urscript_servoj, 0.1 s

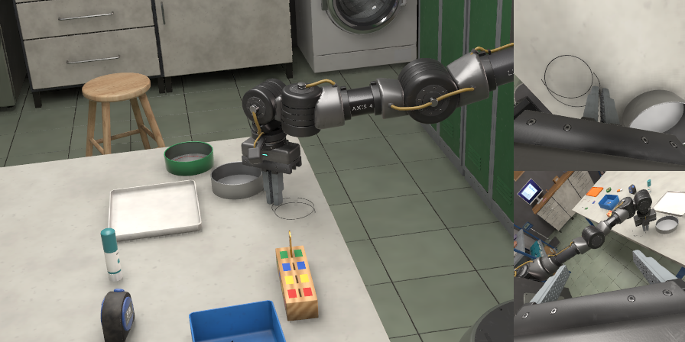R joints 108 42 -48 135 -65 15 -24, 384 -68 432, 27 81 -52, 83 -47 -31, 110. L joints 69 -4 1 24 -35 -94 -89, 726 175 12, -1 0 -100, 79 -61 -1, 6. Torso joints 705. Camera 820 1689 811, -4 -90 -44, -99 8 -7
servoj([1.8861, 0.7400, -0.8361, 2.3569, -1.1259, 0.2677, -0.4160]) # right
rq_move(0) # right
servoj([1.2057, -0.0644, 0.0152, 0.4162, -0.6153, -1.6413, -1.5561]) # left
rq_move(242) # left
set_torso([0.705])

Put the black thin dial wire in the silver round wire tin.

servoj([1.8855, 0.7391, -0.8369, 2.3550, -1.1263, 0.2675, -0.4177]) # right
servoj([1.2051, -0.0643, 0.0118, 0.4122, -0.6110, -1.6360, -1.5596]) # left
rq_move(255) # left
